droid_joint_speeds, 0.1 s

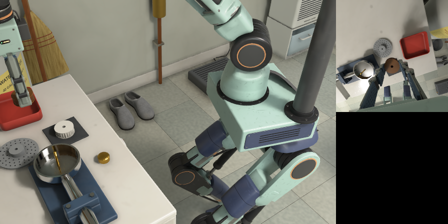R joints 20 40 45 63 -27 87 -173, 608 37 152, -1 0 -100, 21 -98 -1, 46. Torso joints 239. Base. Camera 456 776 678, -19 -73 -66, -97 25 0

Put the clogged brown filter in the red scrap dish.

[0.30, 0.27, 0.13, -0.16, -0.24, -0.06, 0.00, 0.73, -0.008, 0.000, 0.000, 0.00]
